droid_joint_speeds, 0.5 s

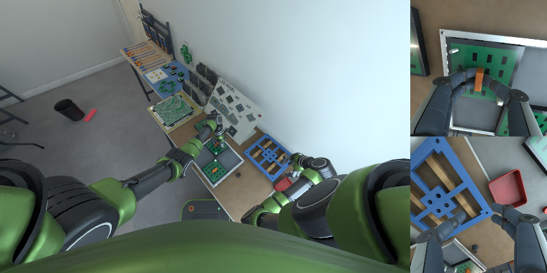R joints 56 -9 117 36 -90 119, 331 -469 978, 0 0 -100, -98 -19 0, 45, tips 0 -32 145, 12 30 147, -12 30 147. L joints -29 32 48 33 -94 67, 535 -84 889, 6 5 -100, -77 -63 -8, 5, tips 0 12 143, 12 -10 146, -12 -10 146. Torso joints 767. Base. Head 0 60. Camera 100 -2 1756, 50 0 -87, 0 -100 0

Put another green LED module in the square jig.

[0.00, 0.00, 0.00, 0.00, 0.00, 0.00, 0.67, 0.000, 0.000, 0.001, 0.000, 0.002, -0.001, 0.000, 0.002, -0.001, 0.00, 0.00, 0.00, 0.00, 0.00, 0.00, 0.81, 0.000, 0.054, 0.017, 0.000, -0.056, 0.015, 0.000, -0.054, 0.015, 0.000, 0.000, 0.000, 0.000, 0.00, 0.00]
